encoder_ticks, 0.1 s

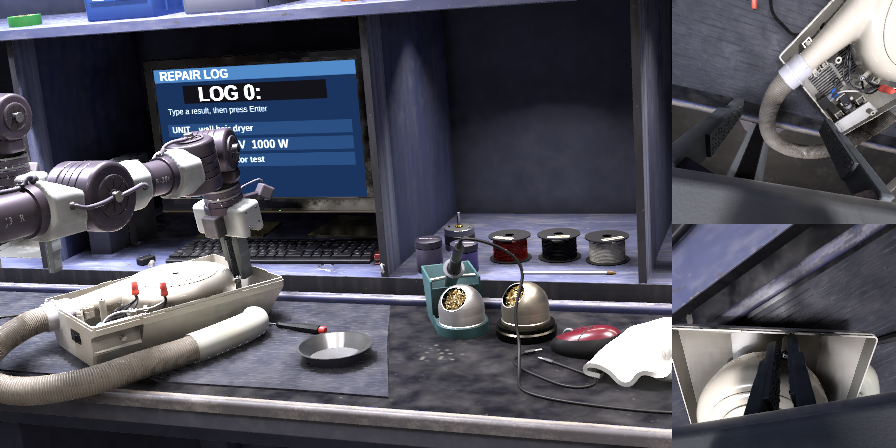R joints 80 11 0 16 -18 -87 23, 755 -321 979, 15 -4 -99, -27 -96 0, 11. L joints 134 -14 -134 83 -37 48 -167, 508 -80 1077, 0 0 -100, 0 -100 0, 104. Torso joints 735. Camera -829 -1184 1507, 89 38 -24, 37 -92 -10
2960,2172,2049,2232,1843,1057,2312,11,3569,1885,523,2988,1625,2594,151,104,735

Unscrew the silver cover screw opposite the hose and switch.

2939,2170,2049,2277,1841,1034,2390,20,3569,1886,524,2989,1625,2593,151,104,735
